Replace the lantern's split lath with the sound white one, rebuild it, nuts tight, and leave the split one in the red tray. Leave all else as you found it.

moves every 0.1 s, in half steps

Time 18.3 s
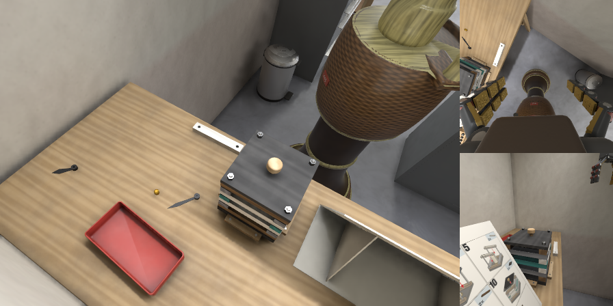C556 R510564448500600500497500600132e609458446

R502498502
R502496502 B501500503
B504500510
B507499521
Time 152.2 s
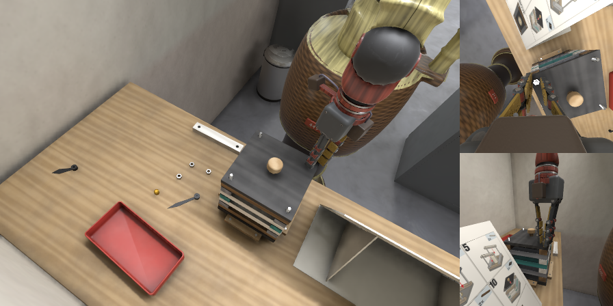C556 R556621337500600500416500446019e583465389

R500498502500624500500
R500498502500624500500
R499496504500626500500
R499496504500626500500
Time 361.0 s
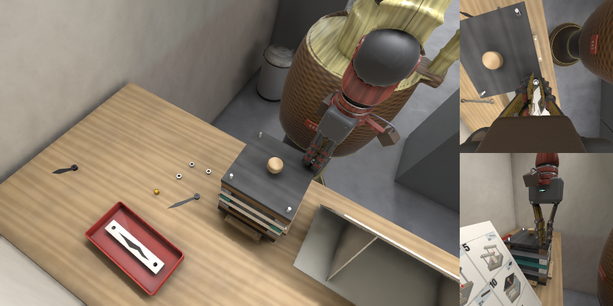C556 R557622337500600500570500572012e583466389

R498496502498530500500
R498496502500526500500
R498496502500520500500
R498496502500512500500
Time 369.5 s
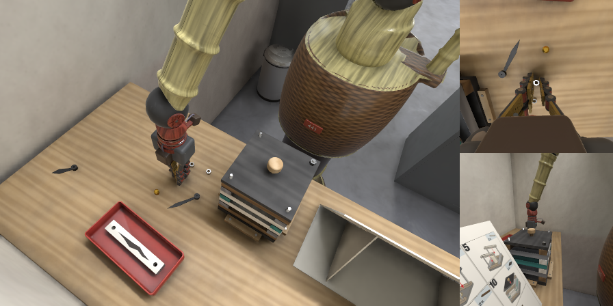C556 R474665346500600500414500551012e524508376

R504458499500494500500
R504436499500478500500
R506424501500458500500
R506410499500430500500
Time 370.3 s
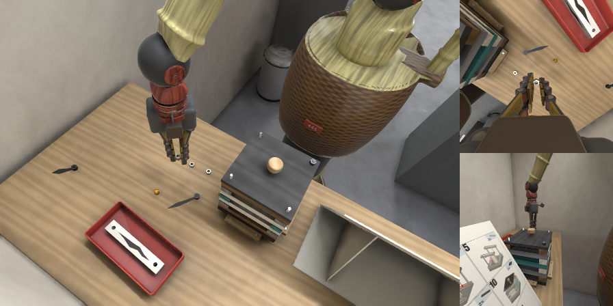C556 R476634344500600500405500470012e537488383

R528402485500394500500
R537406481500394498500
R544412474500394498500
R555424464502394498500
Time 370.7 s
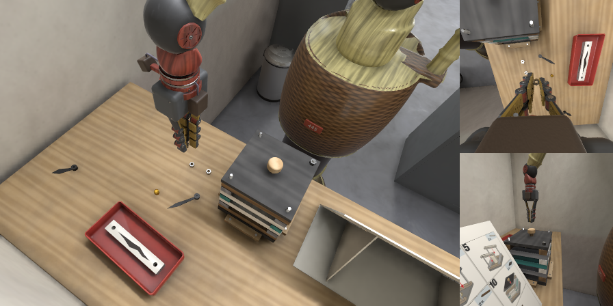C556 R483616340499600499451499413012e548477386

R564436459502394498500
R573456455502396498500
R577472452500400498500
R577488454500420498500
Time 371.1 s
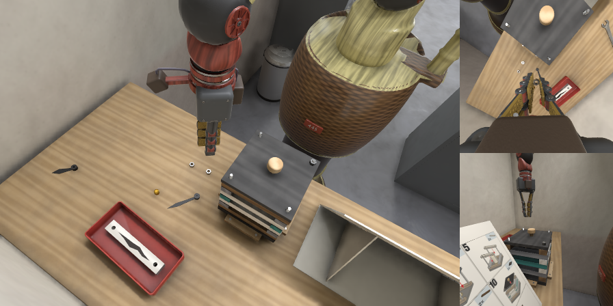C556 R498606331500600500523501403012e559471386

R568500460498442498500
R548514474498468498500
R528522485498486498500
R511524496
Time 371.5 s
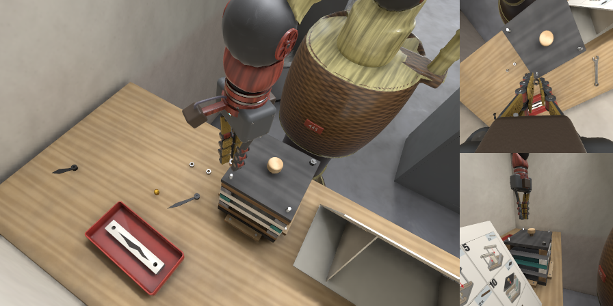C556 R508609325500600500549500413012e563471383

R502520502
R499512504500500500500
R500504502
hold
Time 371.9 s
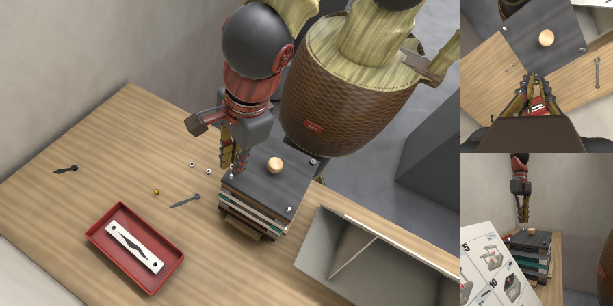C556 R509612325500600500550500413012e562472382

hold
hold
hold
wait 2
R499496506
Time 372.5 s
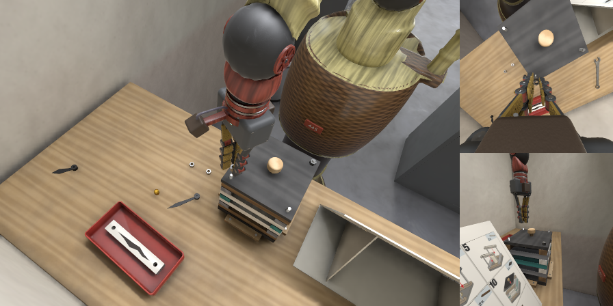C556 R509612325500600500550500413012e562472381

hold
hold
R500498502
hold
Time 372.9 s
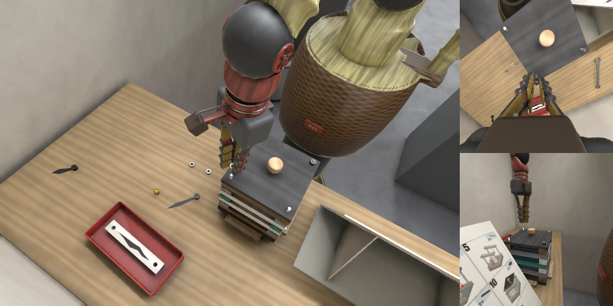C556 R509612325500600500550500413012e562472382

hold
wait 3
R501498504
R500502502
R500506502
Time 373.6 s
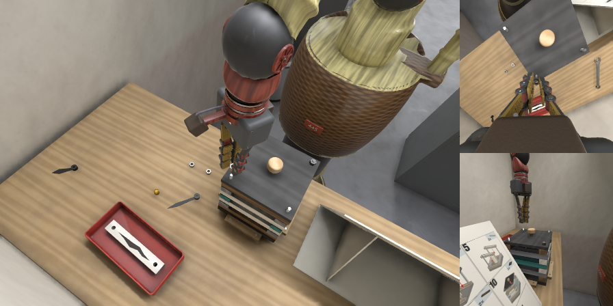C556 R509613325500600500550500413012e562472381

R500508502
R500508502
R501506504
R501506504
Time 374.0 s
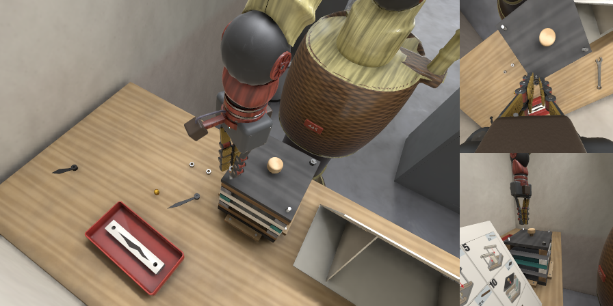C556 R508615325500600500550500413012e561473381

R501506504
R500508502
R500508502
R502508502
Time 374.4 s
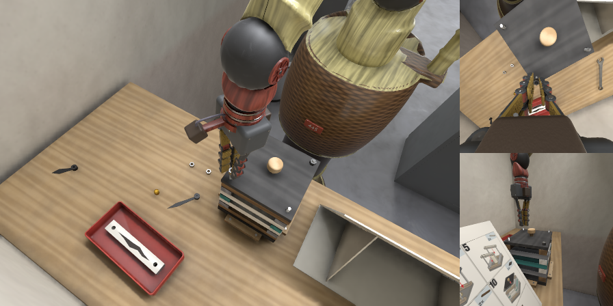C556 R508617325500600500550500413012e560474380

R502506502
R500506502
R500506502
R500506502
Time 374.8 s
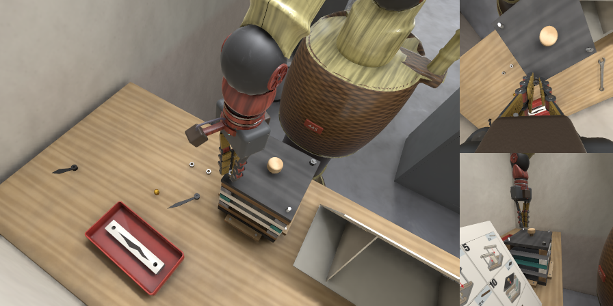C556 R509619325500600500550500413012e559475379

R500506502
R500506502
R501506504
R501504504
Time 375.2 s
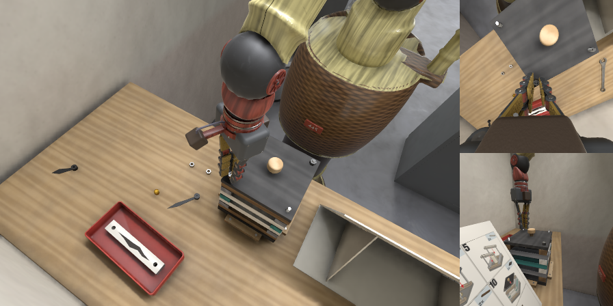C556 R509621325500600500550500413012e559476378

hold
R500500502
hold
hold
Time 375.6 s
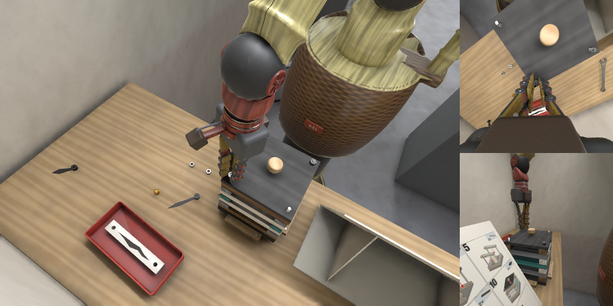C556 R508621325500600500550500413012e558476378

R500500502500548500500
R500500502500596500500
R501500504500620500500
R501500504500622500500
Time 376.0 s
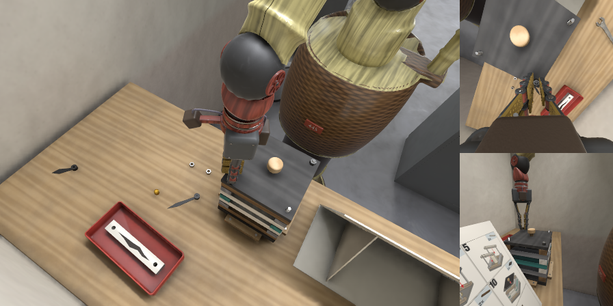C556 R509621325500600500488500401012e558476378

R501500504500624500500
R501500504500624500500
R501500504500622500500
R501500504500622500500
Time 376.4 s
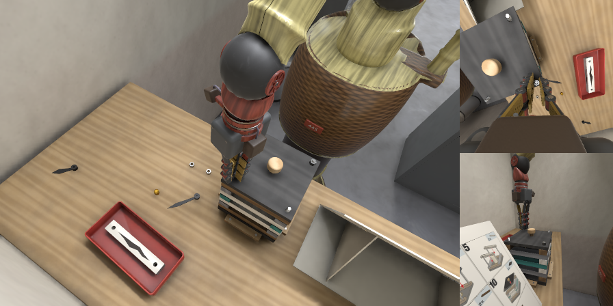C556 R508621325500600499417500445012e558476378

R501500504500624500500
R501500504500624500500
R501500504500622500500
R503500504500622500500
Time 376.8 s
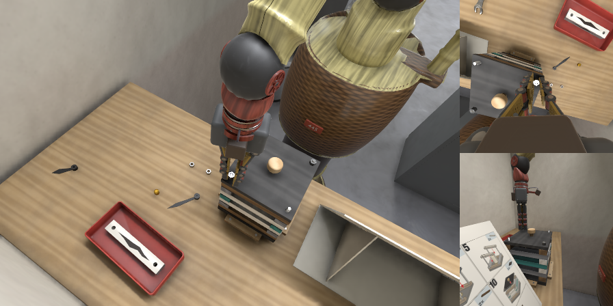C556 R508621325500600499404500528012e558476378

R503498504500622500500
R503498504500624500500
R503498504500624500500
R503498504500622500500
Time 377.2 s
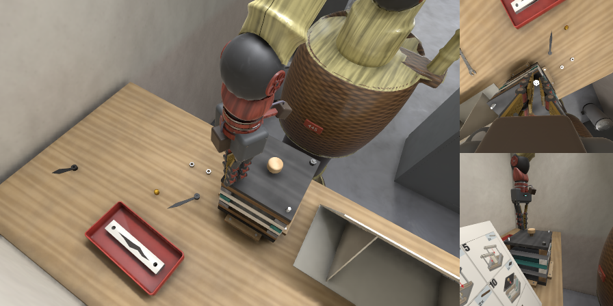C556 R508621325500600500461500592012e559476378

R503498504500620500500
R503498504500620500500
R503498504500622500500
R503498504500622500500
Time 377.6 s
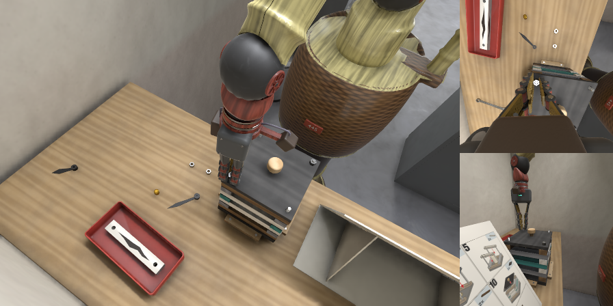C556 R508621325500600500544500590012e559476378

R503498504500622500500
R502498502500622500500
R502498502500622500500
R502498502500620500500
